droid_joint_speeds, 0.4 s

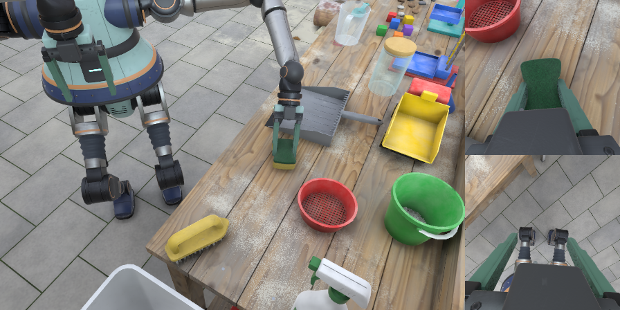R joints 124 3 -96 72 -56 97 -111, 410 31 299, 0 0 -100, 0 -100 0, 80. L joints 38 93 -63 94 116 -29 -36, 454 493 27, 60 -22 -77, -33 -95 1, 45. Torso joints 230. Camera 1026 183 731, -64 17 -75, 25 97 1

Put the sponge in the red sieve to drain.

[0.00, -0.01, 0.00, -0.02, 0.00, 0.00, -0.01, 0.00, 0.16, -0.15, 0.44, -0.03, -0.79, -0.47, 1.03, 0.46, 0.000]
